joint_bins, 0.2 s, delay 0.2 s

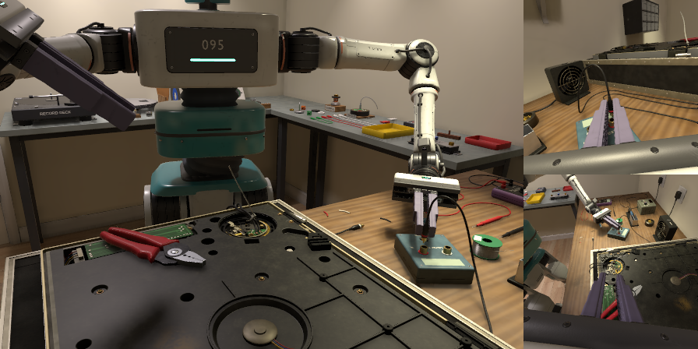R joints 85 31 -49 50 -66 108 -59, 552 -157 319, -18 75 -64, 98 9 -18, 20. L joints 91 83 -143 101 64 42 -172, 485 350 81, 82 -54 -18, -54 -84 0, 10. Torso joints 337. Base. Camera 1041 -98 401, -92 22 -32, 23 97 1

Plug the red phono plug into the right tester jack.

128 128 128 128 128 128 128 39 104 127 151 124 126 129 128 0 128 128 128 128
